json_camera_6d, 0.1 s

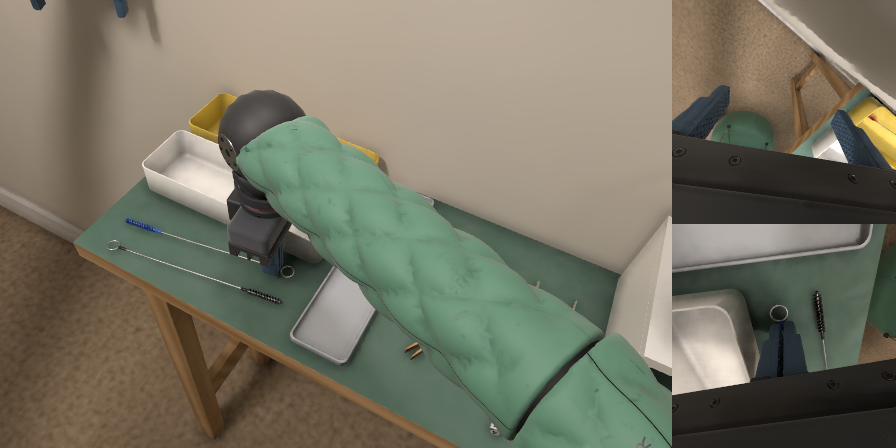R -80 48 689, -5 64 77, -36 71 -61, 2. L -365 -314 777, -5 64 77, 100 9 -1, 110. Camera 587, 5 -64 -77
{"right": {"position": [-0.080, 0.048, 0.689], "rotation": [0.933, 0.307, -0.188, -0.355, 0.707, -0.611], "gripper": 0.002}, "left": {"position": [-0.365, -0.314, 0.777], "rotation": [0.076, -0.764, 0.641, 0.996, 0.092, -0.008], "gripper": 0.110}}

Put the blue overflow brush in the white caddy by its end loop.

{"right": {"position": [-0.079, 0.019, 0.655], "rotation": [0.933, 0.307, -0.187, -0.355, 0.706, -0.612], "gripper": 0.000}, "left": {"position": [-0.365, -0.315, 0.777], "rotation": [0.076, -0.765, 0.640, 0.996, 0.092, -0.009], "gripper": 0.110}}
